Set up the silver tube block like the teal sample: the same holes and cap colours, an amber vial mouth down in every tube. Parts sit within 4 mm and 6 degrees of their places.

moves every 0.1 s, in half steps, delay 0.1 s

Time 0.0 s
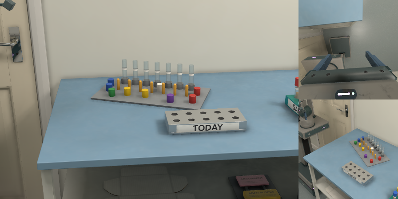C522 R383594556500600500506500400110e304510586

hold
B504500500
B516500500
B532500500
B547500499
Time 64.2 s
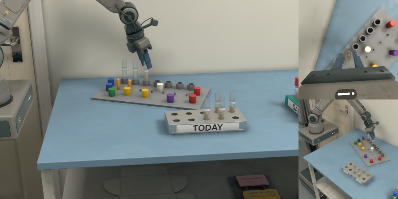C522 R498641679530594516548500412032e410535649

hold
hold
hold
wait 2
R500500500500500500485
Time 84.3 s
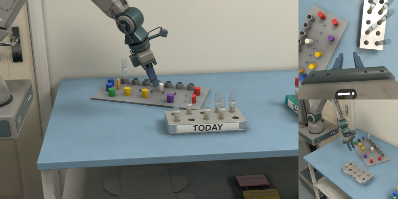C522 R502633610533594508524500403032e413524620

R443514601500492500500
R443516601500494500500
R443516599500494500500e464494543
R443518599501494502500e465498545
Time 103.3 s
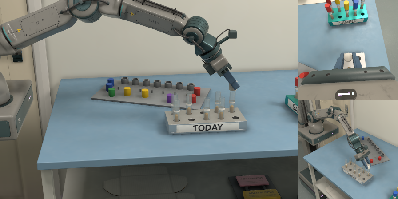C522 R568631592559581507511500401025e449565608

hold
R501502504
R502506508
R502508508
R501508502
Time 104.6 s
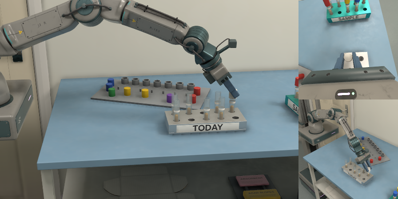C522 R569639593559581507511500401025e451569608

hold
R500502500501500502511
hold
hold
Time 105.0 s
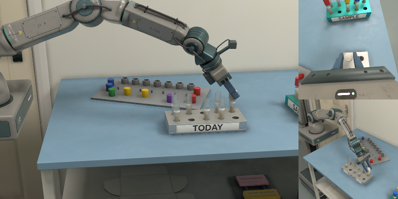C522 R569640593558581507511500401036e451569608

R500498500
R500494500
R500478500
R495462504
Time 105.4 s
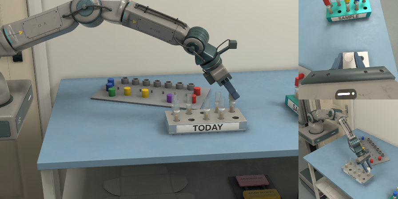C522 R569640593558581507511500401036e451569608

R467458522
R435466543499498502500e455416548
R413482560
R406494566499500504500
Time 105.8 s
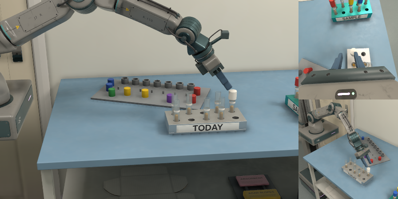C522 R561632598558581507512500401036e446559612

R402506567500500506500
R402508565
R400510567500500506500
R402512565500500506500
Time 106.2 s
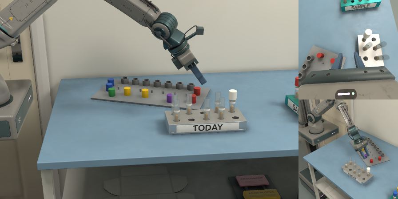C522 R542633611556583506512500401036e433543621

R402512565500498506500
R404514564500498506500
R404514564500500506500
R404516564498500507500
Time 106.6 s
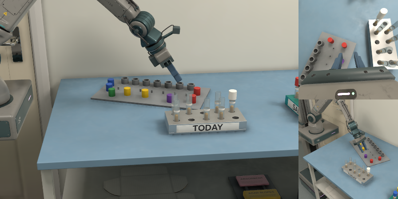C522 R522635625553585507512500401036e422532627

R402518565498500507500
R404518564500500506500e445478540
R404520564500500506500
R404520564
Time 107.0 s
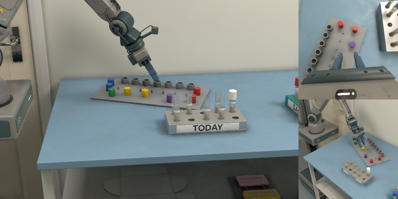C522 R503638638550587506512500401036e410527634

R403520562500500506500
R403520562500500506500
R405522562500498506500
R405524562499498504500
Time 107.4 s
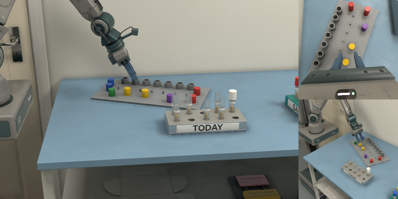C522 R484642651547588506512500401036e399524641

R408528559499500504500
R414528557499500504500
R432528546499500504500
R452524530
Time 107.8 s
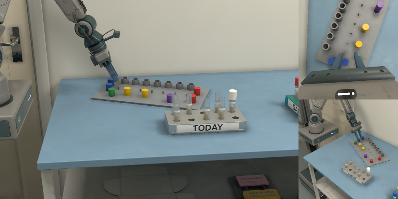C522 R466647663544589506513500401036e389523648

R475518515
R491512507
hold
hold
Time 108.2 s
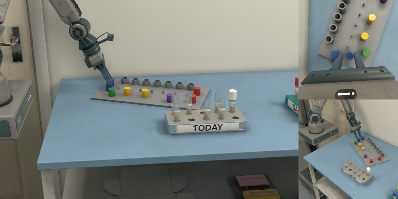C522 R462651666544590506512500401036e386525652

hold
R501510496
R504522493
R506534492
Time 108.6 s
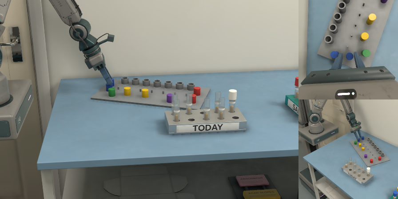C522 R462652666544590506513500401036e387525651

R503536497
R500524500
R500510500
hold
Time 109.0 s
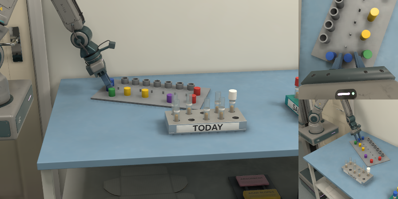C522 R462658665543590506512500401036e396527650

hold
hold
R500498500500500500486
hold
hold
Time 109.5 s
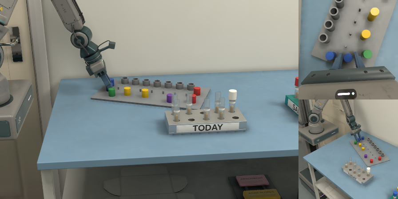C522 R462658665543590506512500401031e396527649

hold
R499494498
R499484498
R517470495
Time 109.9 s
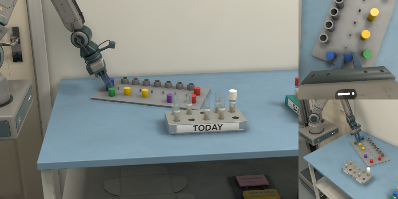C522 R462657665543590506512500401025e395527649

R547460489
R575456473
R589458454e523502485
R591464439
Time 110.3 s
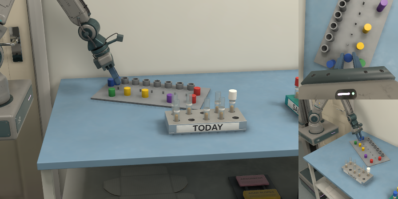C522 R473649661543590506513500401025e393526649

R589468432
R588470428
R585472426
R583474425499500498500
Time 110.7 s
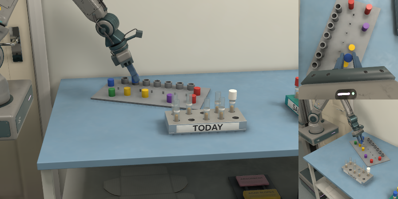C522 R490643647543590506513500401025e401526643

R582476423
R582476423
R582478423
R582478421
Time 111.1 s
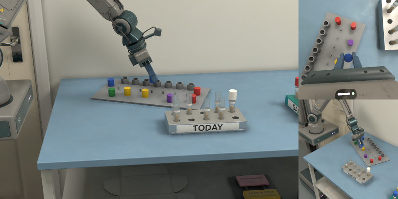C522 R507638632543590505513500401025e411528636

R581480419e553528468
R581480419e553532468
R582480421e555536466
R581480419e556538462
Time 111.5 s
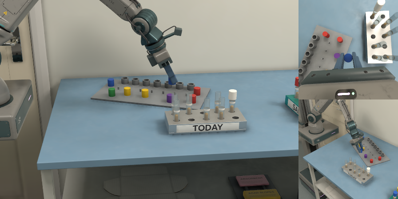C522 R523634616543590505513500401025e422533629

R581482417e557544459
R581484417e558548455
R581486417e557556451
R579486418e558562447
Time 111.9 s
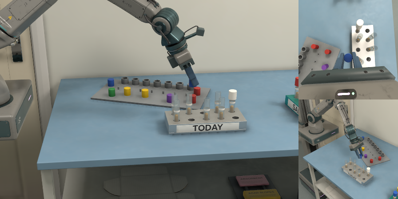C522 R539631599543590506513500401025e433542621

R578490416e556570441
R572494424e552572440
R561502435e544572442
R540508458e530556458
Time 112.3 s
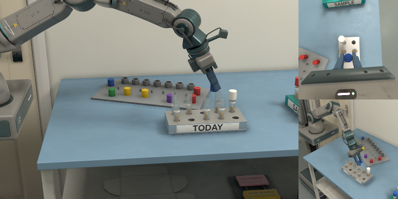C522 R553630583543590506513500401025e445556609

R519510480
hold
R501502502
R500500500499500498500
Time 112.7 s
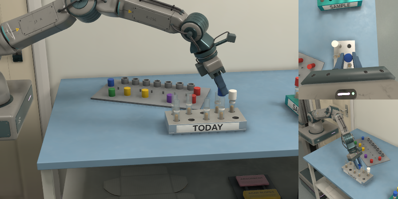C522 R557631579543590506513500401025e449564604

R500502500
hold
hold
hold
R502504499
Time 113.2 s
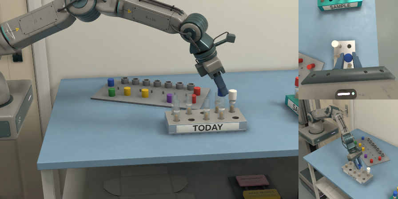C522 R557632579544590506513500401025e449563604

R502508501
R502516501
R501522502
R500528500
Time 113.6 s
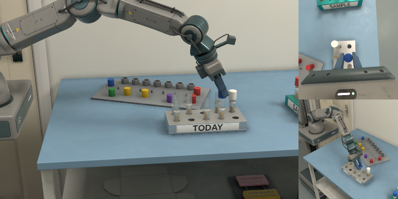C522 R557634580544590506513500401025e449564604

R500530500
R500526500
R500520500
hold
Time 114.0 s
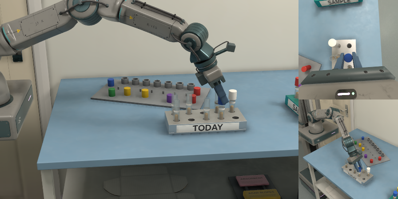C522 R557639580544590506513500401025e450566604

hold
hold
R500500500500498500511
hold
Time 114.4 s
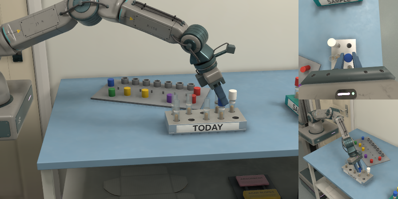C522 R557640580544590506513500401026e450566604

R500500500500500500500
hold
R500490500
R499470498
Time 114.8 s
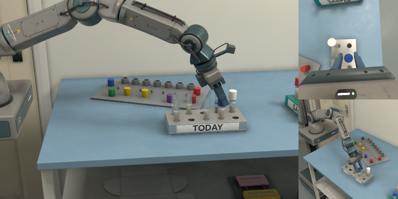C522 R557640580544590506514500401036e450567604

R483458515
R456460543501498502500
R432474575
R418488587
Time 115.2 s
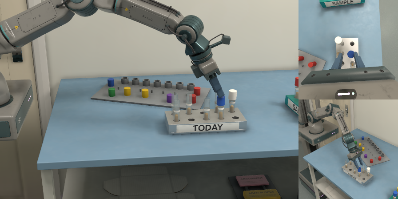C522 R552633585543590506514500401036e447560607

R413502591499498502500e438424569
R413506589e439436565
R413510589499498504500e439444556
R413510589e439448548
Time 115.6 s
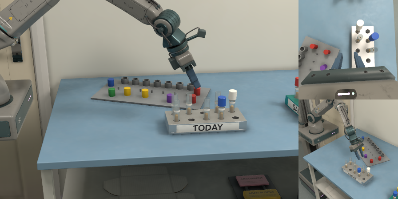C522 R536633603543590506515500401036e434544620

R413512589501498504500e440454544
R413512589501496502500e441460541
R415514588499496502500
R414514586
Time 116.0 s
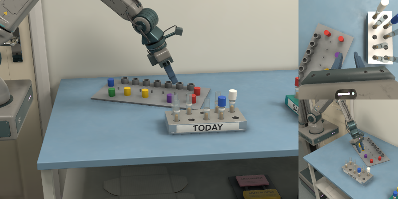C522 R518635621541591507517500401036e422534629

R415516588499498504500
R415516588
R415518588501498504500
R412518587501498504500
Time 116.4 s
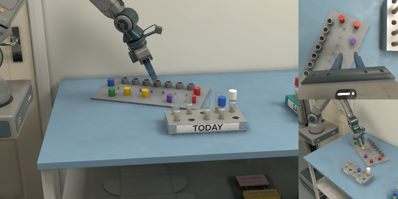C522 R501638639540591507518500402036e410528637

R414520586499496504500
R414520586
R415522588e444500551
R414522586501498502500e442504552
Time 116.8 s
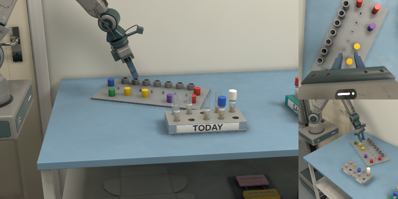C522 R484642656538592507520500402036e400526644

R415524584e444508551
R419526581499498502500e445512549
R430528569e454514544
R447528554e468516536
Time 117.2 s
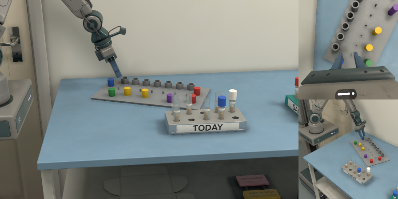C522 R468647674537592508521500402036e388527655

R468524534501500502500e486512523
R485514514e497508511
R497506503
hold
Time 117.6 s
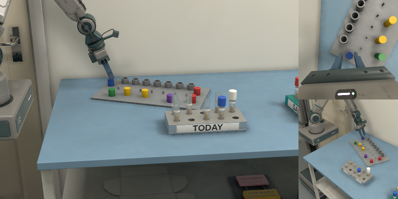C522 R462651680537593508521500402036e383529660

hold
hold
R501510498
R503522495
R503534495
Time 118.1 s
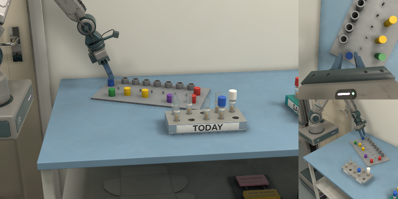C522 R462651680537593508521500402036e384530660

R501536498
R500526500
hold
hold
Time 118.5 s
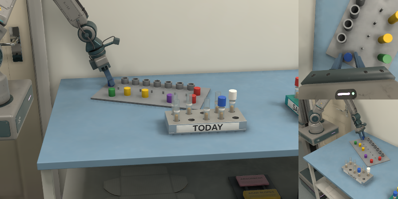C522 R463658679537593508521500402036e390532661

hold
R500500500500500500487
hold
hold
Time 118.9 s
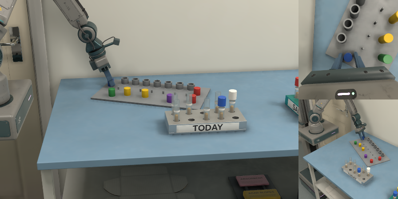C522 R463658679537593508521500402025e390532661

hold
R500494500500500500497
R500482500
R517472485
R546464458500502500500
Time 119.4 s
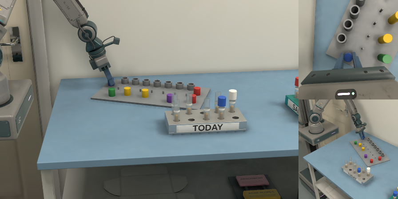C522 R463657679537593508521500402026e389531660

R573464434500504500500
R586466422500504500500
R588468420500504500500
R590470419500504500500
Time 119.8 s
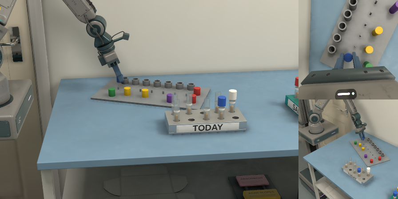C522 R475650668537593507519500402026e394529654

R590472419502506499500
R590472419499506498500
R590472419499506498500e549514474
R590472419499506498500e549518476
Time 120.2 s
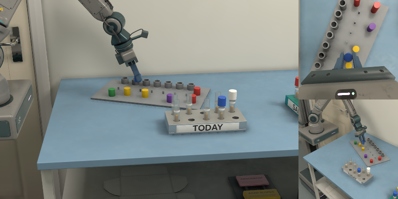C522 R492644651537593506516500401026e405529645

R590474419500506500500
R591476417500506500500
R589476417500506500500
R590476419499506498500
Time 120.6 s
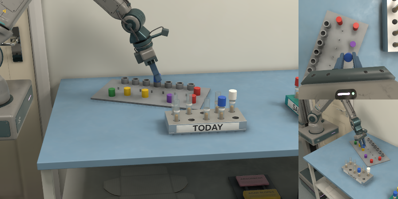C522 R510639635537593504512500401026e416533640

R589476417499506498500
R591476417502506499500
R591478417502506499500
R591478417499506498500
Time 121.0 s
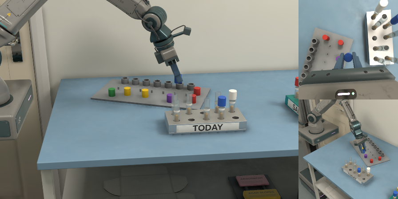C522 R528634618537593503508500400026e428540632

R590480419499506498500e564564455
R591482417499506498500e566574446
R584490423e562578439
R572496432499504498500
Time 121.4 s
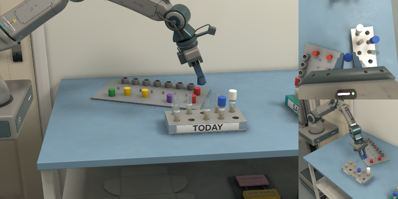C522 R546631601537593502504500400026e441553623

R550502455
R523508479
hold
R501502502
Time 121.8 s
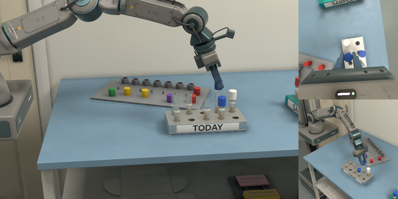C522 R556632591537593501502500400026e449565613

R501500502
hold
hold
R500500500
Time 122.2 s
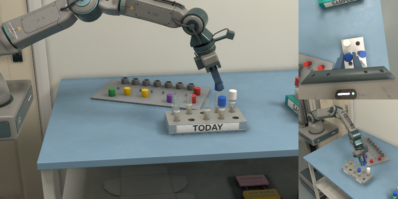C522 R556632592538593501502500400026e449565613

hold
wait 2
R498502501
R498506499
R498514501
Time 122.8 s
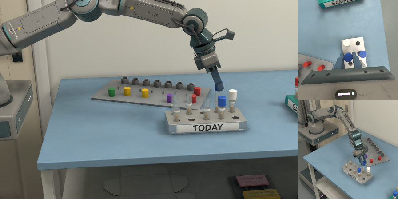C522 R556632592538593501502500400026e449565613

R500522500
R500530500
R500532500
R500526500
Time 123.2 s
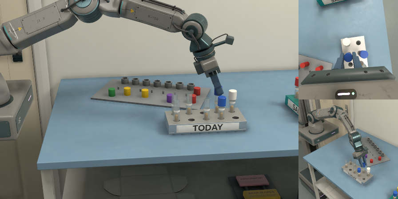C522 R556637592538593501502500400026e449566613

R500520500
R500510500
hold
hold
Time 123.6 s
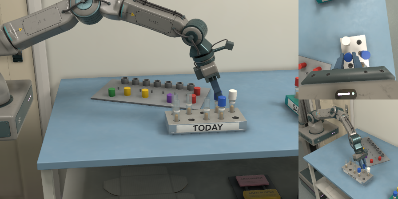C522 R556640592538593501502500400026e450567614

R500500500500500500511
hold
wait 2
R500488500
R499468498
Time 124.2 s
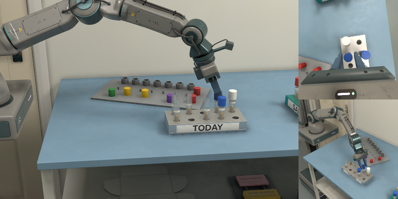C522 R556640592538593501502500400037e450567614

R485456513500498500500
R458460537501496502500
R433478564501494502500
R420494578501492502500e442422566
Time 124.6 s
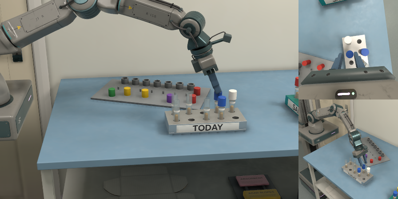C522 R553634594538593501503500400037e446561616

R414510580499492502500
R414516580499492502500
R412520580501492502500
R414520580501490502500
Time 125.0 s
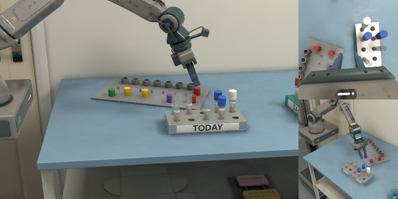C522 R536634610537593503509500400037e434546628

R416524577499490502500
R416526579499490504500
R416528577501490504500
R416530577501492502500
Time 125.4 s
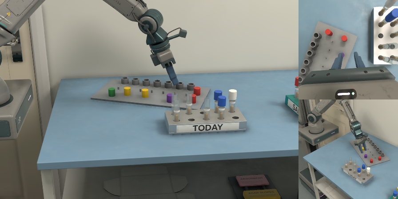C522 R520639626535593505515500401037e423537635

R419534574501492502500e455482533
R423534573499492502500
R436534559499494502500
R452532544501496502500
